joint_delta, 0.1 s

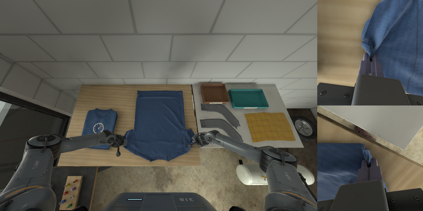R joints 28 47 -89 80 -34 -30 159, 267 -310 24, -1 -1 -100, -79 -62 2, 5. L joints 43 44 -114 83 -28 -27 114, 260 295 26, 1 1 -100, -14 -99 -2, 4. Torso joints 785. Base. Head 0 69. Camera 216 0 1012, 36 0 -93, 0 -100 0

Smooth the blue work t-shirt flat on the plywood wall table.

R487500562513405466519495 L513499500538452434530496 T501 B500500500
